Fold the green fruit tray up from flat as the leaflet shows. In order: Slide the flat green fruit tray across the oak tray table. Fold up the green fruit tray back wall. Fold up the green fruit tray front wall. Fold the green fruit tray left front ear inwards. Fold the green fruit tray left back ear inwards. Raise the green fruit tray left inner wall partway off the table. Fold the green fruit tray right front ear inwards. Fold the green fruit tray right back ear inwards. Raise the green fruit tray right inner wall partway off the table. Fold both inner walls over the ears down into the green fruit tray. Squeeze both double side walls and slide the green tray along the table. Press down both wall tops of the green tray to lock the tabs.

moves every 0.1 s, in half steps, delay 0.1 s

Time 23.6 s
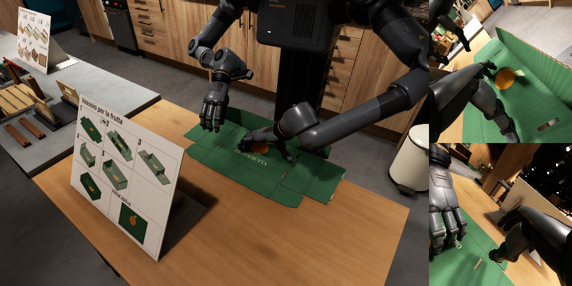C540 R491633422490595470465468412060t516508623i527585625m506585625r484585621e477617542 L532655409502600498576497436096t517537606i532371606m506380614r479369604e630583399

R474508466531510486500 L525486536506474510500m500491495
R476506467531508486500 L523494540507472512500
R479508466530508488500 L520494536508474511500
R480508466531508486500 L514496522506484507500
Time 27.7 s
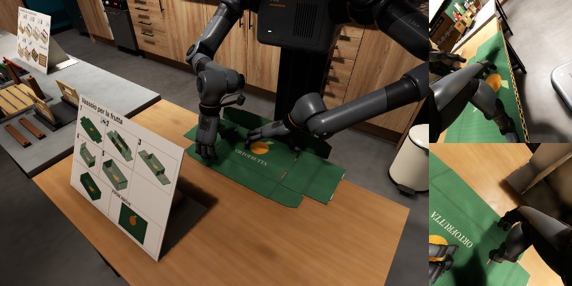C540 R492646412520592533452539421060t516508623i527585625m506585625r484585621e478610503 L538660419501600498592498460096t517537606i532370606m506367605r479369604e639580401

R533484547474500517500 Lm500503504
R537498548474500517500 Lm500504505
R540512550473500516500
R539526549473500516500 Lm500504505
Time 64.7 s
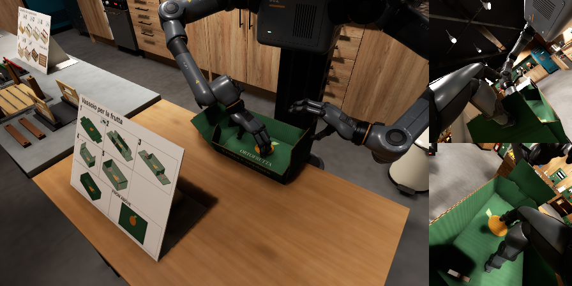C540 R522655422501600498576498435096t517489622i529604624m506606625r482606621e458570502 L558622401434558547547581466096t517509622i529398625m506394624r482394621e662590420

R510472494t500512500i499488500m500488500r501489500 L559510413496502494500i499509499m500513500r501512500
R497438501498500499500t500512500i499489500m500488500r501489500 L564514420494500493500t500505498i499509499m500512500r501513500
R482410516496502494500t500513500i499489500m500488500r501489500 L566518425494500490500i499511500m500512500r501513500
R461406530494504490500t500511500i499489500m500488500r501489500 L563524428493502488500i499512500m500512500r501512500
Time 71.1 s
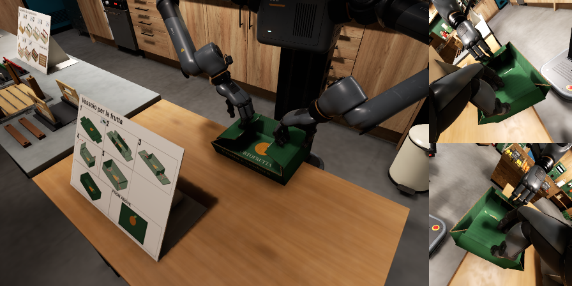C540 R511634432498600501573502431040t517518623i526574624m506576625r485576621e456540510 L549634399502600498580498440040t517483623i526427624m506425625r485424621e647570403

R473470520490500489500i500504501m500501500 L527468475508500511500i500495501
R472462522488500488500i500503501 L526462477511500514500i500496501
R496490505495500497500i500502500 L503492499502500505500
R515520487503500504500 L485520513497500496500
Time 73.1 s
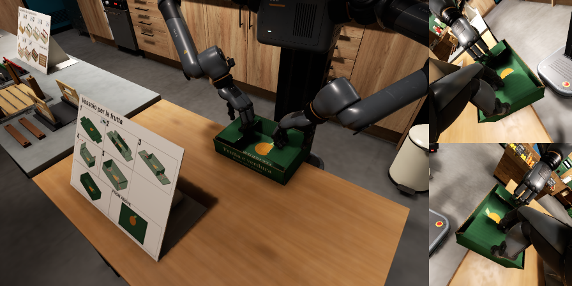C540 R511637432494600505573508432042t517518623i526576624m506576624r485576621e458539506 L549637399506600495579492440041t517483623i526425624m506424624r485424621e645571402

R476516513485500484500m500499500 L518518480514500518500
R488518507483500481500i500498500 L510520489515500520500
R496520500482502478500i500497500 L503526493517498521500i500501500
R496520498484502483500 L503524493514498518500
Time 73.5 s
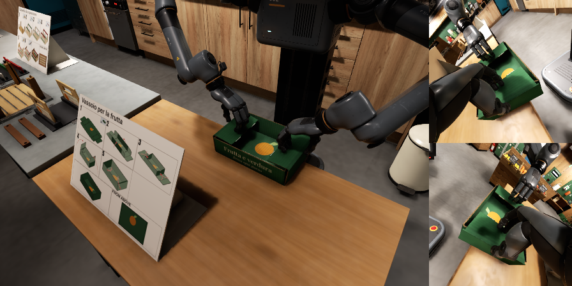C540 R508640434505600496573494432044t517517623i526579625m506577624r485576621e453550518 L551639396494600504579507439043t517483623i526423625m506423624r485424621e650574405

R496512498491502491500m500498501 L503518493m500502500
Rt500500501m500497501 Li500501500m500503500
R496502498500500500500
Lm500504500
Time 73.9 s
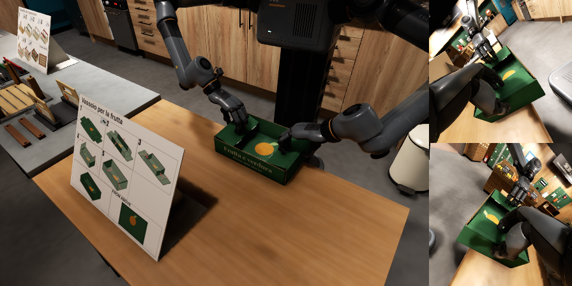C540 R508642433512599488572483432043t517517623i526577625m506577625r485576621e451559524 L551642396486598510578518440043t517483623i526423625m506422624r485424621e651578407

Rm500498499 Lm500504501
Rm500498499 Lm500505501
R497506496502500501500t500506500i499495500m500493499r501494499 L501508494499500497500t500496500i500505500m500505500r500505500
R497512492506500505500t500501500m500494500 L495516491494500493500m500506499
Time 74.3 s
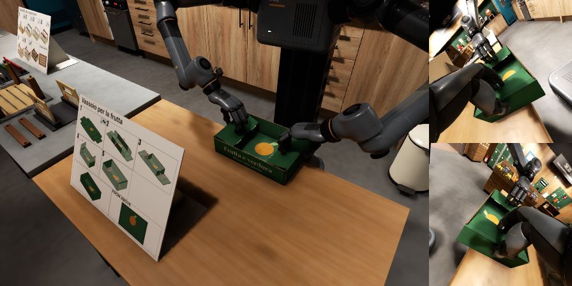C540 R508642433512599488572483433043t517517624i526577625m506576625r485576621e451559524 L551642396486598510578517440043t517483623i526424625m506423625r485424621e651578407

R497520488510502511500i499494500 L492522489491500487500m500507499r500505500
R499526488516502517500i499494500m500500499r500495500 L494526493487498481500t500497500i500505500m500501500r500505500
R500528496518500517500i499494500 L498528499485500480500t500497500r500505500
R500526500516500517500i500497500m500502500r500496500 L499528502486500482500i500504500m500498500r500505500
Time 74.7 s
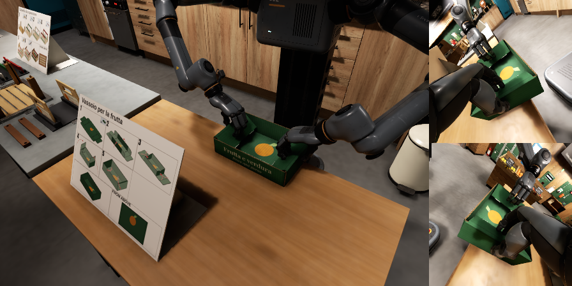C540 R507646432505600495572493431037t517518624i526570625m506572625r485570621e453555516 L550646394494600504579507439034t517479623i526429625m506427624r485430621e647577405

R499524502513500515500t500509498i500497499m500497500r500499500 L500524500490500484500t499497500i500498500r500499500
R496520503510500511500 L502520496493500488500t500496500i500502500m500502500r500501500
R495516502t500508498m500496499 L504516495494500493500t500495499i500503499
R494510504i500498500m500497500 L504510497498500499500m500503499r500501500
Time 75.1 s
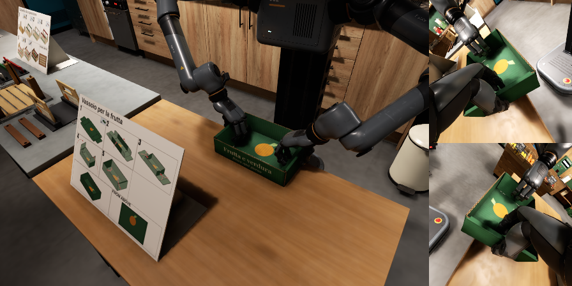C540 R507650432495600505572507431029t517522623i525566624m506571624r486567621e457548506 L550650394506600496579493439031t517476623i526431625m506426624r485431621e644577403

R496508505499500497500t500505500i500497500r500499500 L504506495501498503500t500496499i500504499m500503499
R498506504497500496500t501505500i500495499m500498500 L504506495503498504500r500501500
R496504503495498496500t501506500i500494499m500497500 L504504495505500504500t500496500i500504500m500502500r500501500
R496504505494498495500t501507499i499493499r500499500 L507504494506500505500t501496499
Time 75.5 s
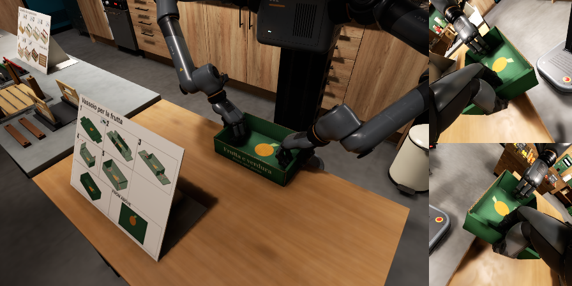C540 R506651433495600505572507431023t517526623i525565624m506568624r486567621e456549507 L551652394505600496579494440024t517472622i525433624m506430624r486432621e644577403

R496504505494500493500t501508498i499491498m500496499r500498500 L508504493506500507500t501495499i499506499m500502500
R495504506494500493500t500509498i499489497m500495499 L508504493506500507500t501494499i499508499m500503500r500502499
R494506508494500493500t501509498r500497499 L508504493506500507500t500494499i499509498r500503499
R492504507494500493500t501509498i499488497r500496499 L511504492506500507500t500494498i499510497m500504499
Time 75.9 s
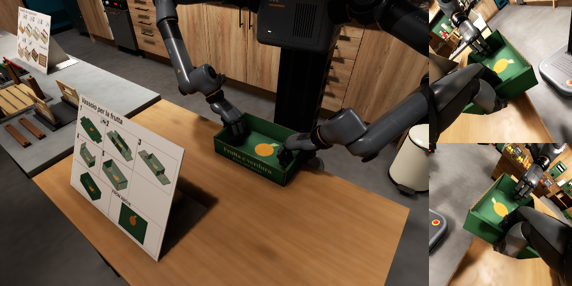C540 R505651433500600500573500431020t517529622i525565625m506567624r486567621e454554512 L551652393500600500579500439021t517469622i525433625m506430624r485431621e646578404

R492504507494500493500t501510498m500495498 L511504492506500507500t500494498i499511497
R492504507493500492500i499486496m500494498 L511502492504498506500t501493499i499512497m500505499
R492502507494500495500t501510497i499485495 L509502491504498506500t501493498i499513496m500505498r500504499
R492502507495502496500t501510497i499484495m500493497r500495498 L509500491502500505500i499514496m500506498
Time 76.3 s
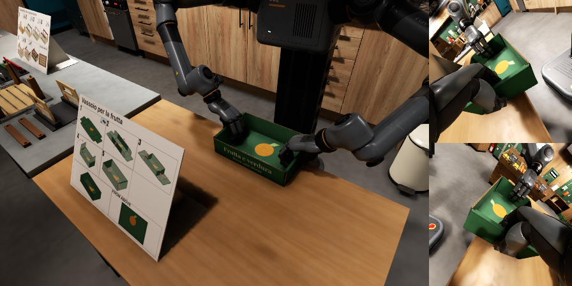C540 R505651434505600495573493432019t517531622i525565625m506567625r486567621e452559518 L552652393494600505579507439019t517467622i525432625m506430625r485430621e647580405

Rt501511497m500492497r500494498 L509500491501500503500t501493498i499515496r500505499
Rt501511497i499483494 Lt501492498i499516496m500507498
Rt502512497i499482494 L506500492500498500500i499517495
R493502506t502513496 Lt501491497m500508497r501506498
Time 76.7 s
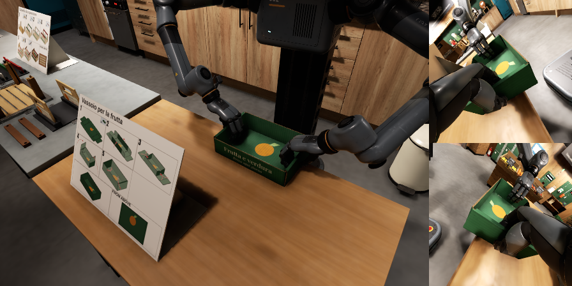C540 R505651434507599493572490432018t517532622i525566625m506567625r486567621e452561520 L552652393492599506578510439018t517466621i525432625m506430625r485430621e648581406

Rt502514495i498481493m500491496 Lt501490497i499518494
R487500500 L500498487t501489496
R476496486t502515495i498480493m500490496 L490496475t501488496i498519494m500508497
R465496475 L482494463t502487496
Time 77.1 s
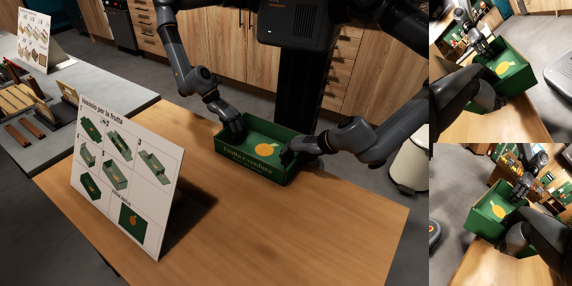C540 R504651434507600493572490432017t517533622i525566625m506567625r486567621e452561520 L552652392492599507579511439018t517466622i525432625m506430624r485430621e647581406

R462498469t502517494i498479492 L477496456t502486495i498519493m500509497
R462500469t502517494r500494498 L474498457t502485495i498520493
R465500470i498480492m500491496r500494498 L477498460t502484494
R467502471t502519493i498478491m500489496 L478500463t502483494i498520493
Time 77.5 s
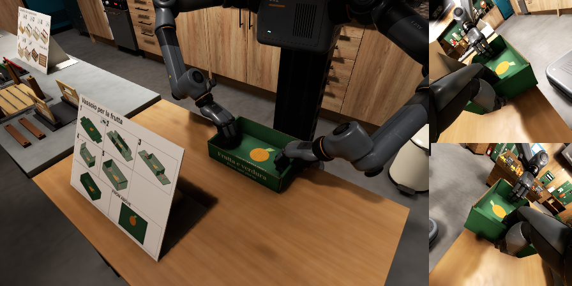C540 R498651427507600493572490432011t517535621i525562624m506564624r486565620e452563517 L546651385492599507579510439017t517466622i525433625m506431624r485431621e640583403

R471506473t503519493 L479504466t502481493i498521493m500510497r500505499
R477506478498500499500t503519493i498480492r500496499 L484506473t502480492i498521492
R487502490t503520492i498480491m500492497r500499500 L493502486t503479492i498521493r500504499
Rt503521491i498479491m500491497 Lt503479491i498520492m500508497r500504499
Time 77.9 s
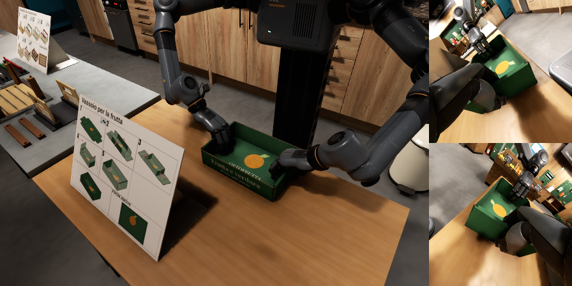C540 R493652421508599493572490432004t517538621i524558623m506559622r486561619e453566514 L541652379492599506579510439009t517463621i525438624m506436623r486435620e633585401

Rt503523490i498478490r500498500 Lt503479491i498519492r500504499
Rt504525489i498478490m500490496 Lt503478491i498520492m500508498r500501500
Rt502514495i499487495m500495498r500499500 Lt502488496i499511496m500504499
Rt500501499i500499499m500500499r500501500 Lt500499500i500501500m500500499r500499500
Rt500499500i500501500m500501500 Lt500501500i500499500m500499500
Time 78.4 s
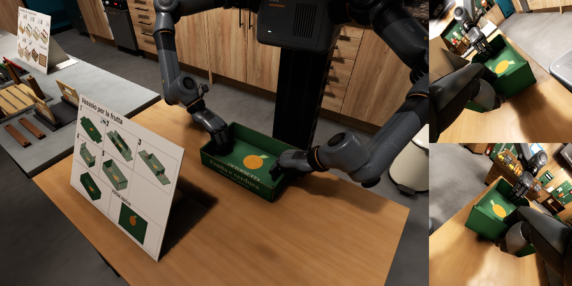C540 R492651421508599493572490432003t517538621i524557624m506559623r486561620e453566514 L541652378492599506579510439004t517461621i525441624m506439623r486437620e633585401

Rt500498500i500502500m500502500r500502500 L498500499t500502499i500498499m500498499r500498500
Rt500498500i500502500m500502500r500503500 Lt500502499i500498499m500498499r500498500
Rt500498500m500502500r500503500 Lt500503500i500498500m500497500r500497500
Rt500491501i501508500m500508500r499507500 Lt500508502i501494501m500494501r500495500
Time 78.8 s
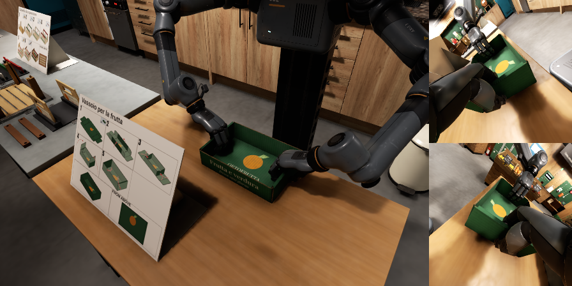C540 R492652421508599493572490432009t517535621i525560624m506562623r486563620e453566514 L541652378492599506579510439009t517463621i525438624m506436622r486435620e633585401

Rt500491502i501509500r499506501 Lt500510503i501493501r500496501
Rt500491502m500506501r500504501 L502500501t500509502m500497501r500498501
Lt500506501m500499501
Lt500504500m500499501
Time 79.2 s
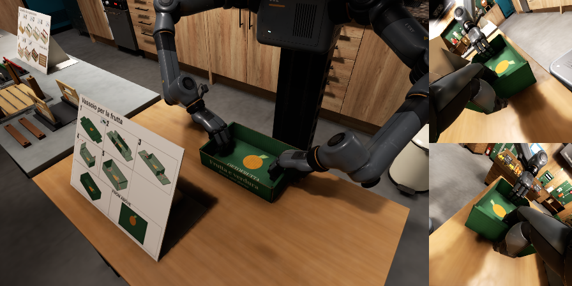C540 R492652421508599493572490432025t517527623i525569624m506569624r485570621e453566514 L541652378492599506579510439024t517472623i526431625m506431623r485430620e633585401

hold
Rt500499500 Lr500499500
hold
R500488500497500496500 L502486501503500504500
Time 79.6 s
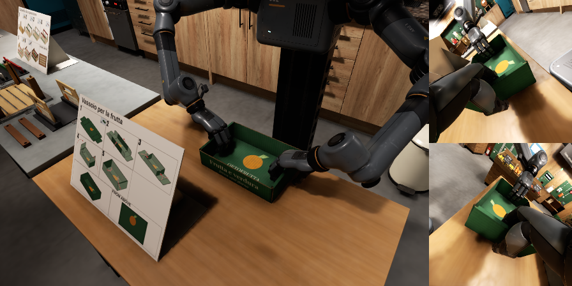C540 R492652421508599493572490432029t516524624i526570624m506570624r485570621e453566514 L541652378492599506579510439029t517476623i526430625m506430624r485430621e633585401

R502460501491498491500 L504458502508502511500
R502440505488496488500 L506440501511504514500
R501438507487496485500 L507440499513504515500
R495450511487496485500 L511450496513504515500
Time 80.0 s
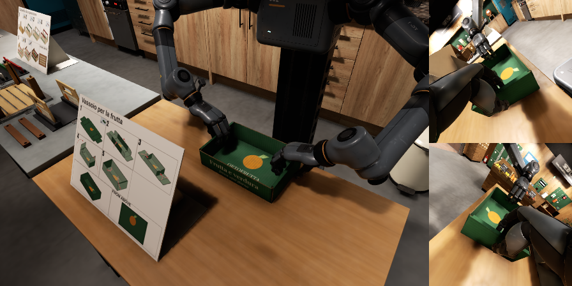C540 R492642421515598487572480434029t516524623i526570624m506570624r485570621e452565519 L542643378485598512577520439029t517476623i526430625m506430624r485430621e635584401

R482464514487498485500 L518464486512502517500
R479486517488498488500 L520484481511500514500
R485512513493500492500 L516512485507500508500
R492526507498500495500 L508528493
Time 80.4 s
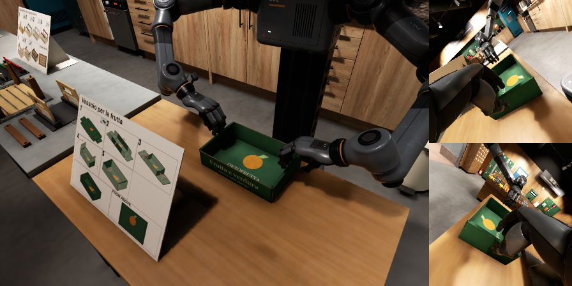C540 R490636424524595478571467438029t516524623i526570624m506570624r485570621e452568527 L545637376474594521573533440029t517476623i526430625m506430624r485429621e638584402

R497530501499500497500 L503530499502500501500
R498528499 L500526500
R500528500 L502528501t500501501
R499530502i500500501m500501501 L500534500
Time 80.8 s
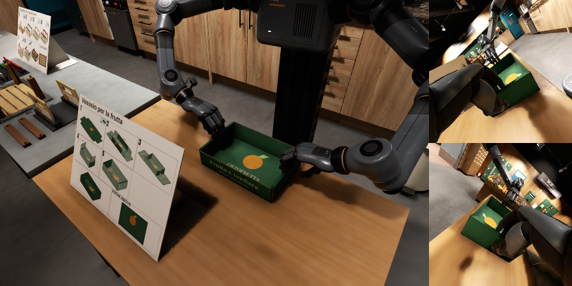C540 R489641424526594476570465438029t516524623i526570624m506570623r485570621e452572528 L546641375472594522572535441029t517476623i526430625m506430623r485429621e637587403

R499530502i500500501m500500502 Lm500500502
hold
Lm500501503
Ri500498500m500499502
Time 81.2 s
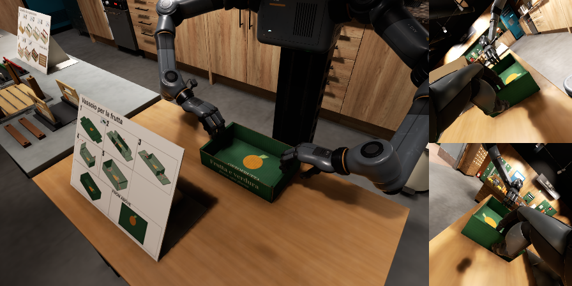C540 R489641424526593475570464438031t516524623i526572625m506571623r485570621e452573528 L546641375471593522572537441031t516477624i526430625m506429623r485429621e636588403

Lm500501504
Ri500497500m500498503
R498514499t500494500i500503500m500504503r499506500 L500518500t500505500i501494500m500495504r500495500
R498486499t500488500i501510499m500512502r499512500 L500492500t500511499i501487500m500487503r499489500
R497462505503504499500t500485500i502516499m500516501r499513500 L505466498501498498500t500514500i501486500m500482503r499486500
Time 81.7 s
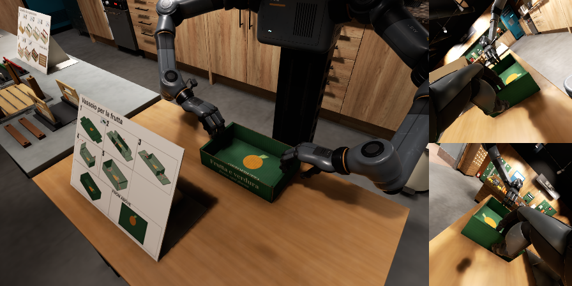C540 R489641425526593475570464438032t516523624i526571625m506571625r485571621e452573529 L546640375471593522572536441032t516477624i526429625m506429624r485429621e636588403

R492440516492512494500i501512499m500513499r499510500 L518444495503490508500m500483500
R488440534485518491500i500505500m500505499 L536440495508482515500m500495498
R486450544480522486500m500500499 L545450493510476520500m500501498
R484462543478524485500 L547462489511474523500m500504499
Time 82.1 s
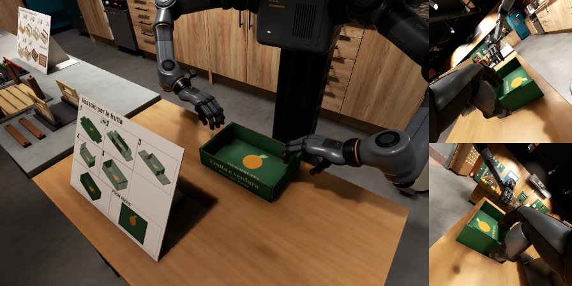C540 R487631428528591469563458435061t516509624i527586624m506587625r484584621e452568538 L549631374465591523574542447061t516491624i527416625m506411626r484415621e644584405

R481470540478526485500 L546470486512474526500
R480472542477526483500 L546472486512474526500
R481474544476526484500 L545472488512474526500
R483474545476526484500 L545472490512476526500
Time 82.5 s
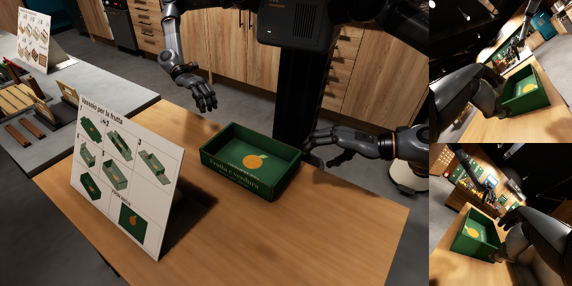C540 R483623436530581449545441433061t516508623i527585625m506586625r484585621e457570558 L559623371445581521573559466060t516492624i527415625m506415625r484415621e658583413

R484474543476526484500e542516575 L545474490512476526500
R486480535482522487500e538516560 L537480491510478520500
R491492518 L520492496
R496498505496504498500
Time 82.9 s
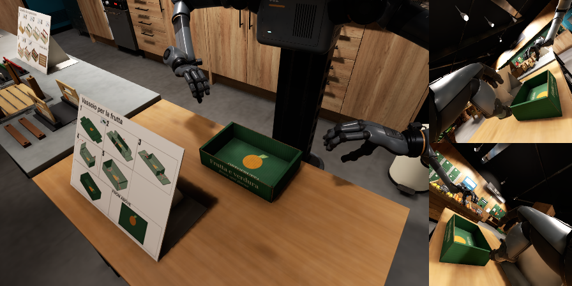C540 R480617445528568432526427437061t516508623i527585625m506586625r484585621e465573574 L567617369429568517566573484060t516492624i527415625m506415625r484415621e667584422

R496502498 L496502498
hold
hold
hold
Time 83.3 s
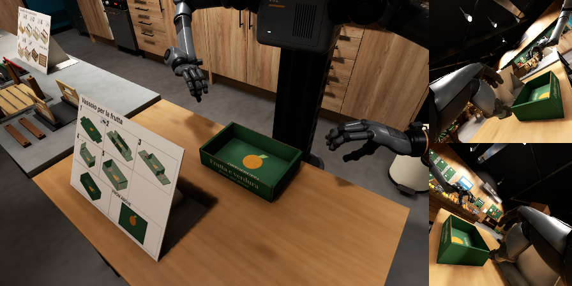C540 R479617445527567431525426438061t516508623i527585625m506586625r484585621e466574575 L568617369428567516566574486060t516492624i527415625m506415625r484415621e667584423

R504498502 L501500503
hold
hold
L500498500499500502500
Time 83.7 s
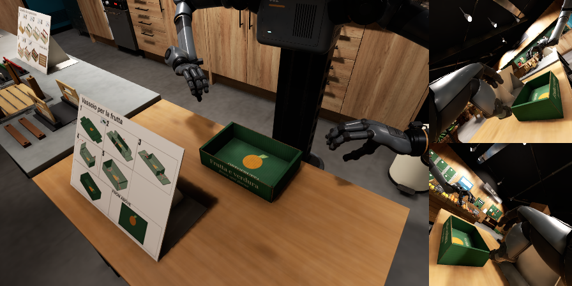C540 R480616445527567431525426438061t516508623i527585625m506586625r484585621e466574575 L568617369428567516566574486060t516492624i527415625m506415625r484415621e667584423

hold
hold
hold
hold
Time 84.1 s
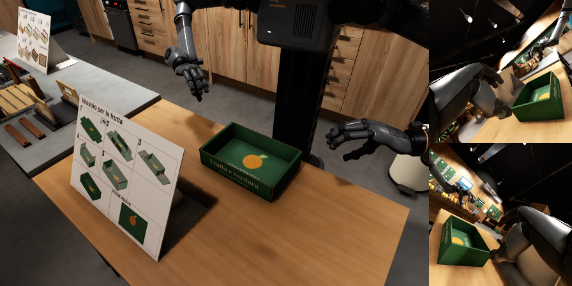C540 R480616445527567431525426438061t516508623i527585625m506586625r484585621e466574575 L568616369427567516565574485060t516492624i527415625m506415625r484415621e667584423

hold
hold
hold
hold
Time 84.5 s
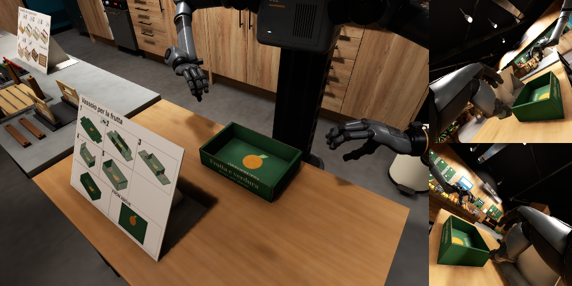C540 R480616445527567431525426438061t516508623i527585625m506586625r484585621e466574575 L568616369427567516565574485060t516492624i527415625m506415625r484415621e667584423

hold
hold
hold
hold
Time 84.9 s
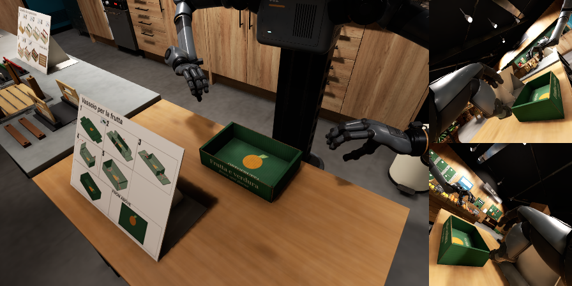C540 R480616445527567431525426438061t516508623i527585625m506586625r484585621e466574575 L568616369427567516565574485060t516492624i527415625m506415625r484415621e667584423

done
